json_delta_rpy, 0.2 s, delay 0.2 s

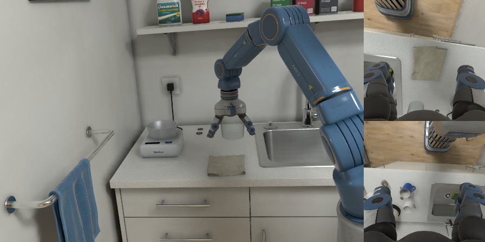R 357 -221 1279, 0 0 -100, 0 100 0, 115, tips 0 -72 116, 15 70 117, -15 70 117. L 455 449 1080, 1 0 -100, -19 98 0, 115, tips 0 71 116, 15 -70 117, -15 -70 118. Camera -790 423 1514, 94 15 -30, 13 -99 -8

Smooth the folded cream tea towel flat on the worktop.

{"left": {"position": {"x": -0.3, "y": 0.3, "z": -0.3}}}
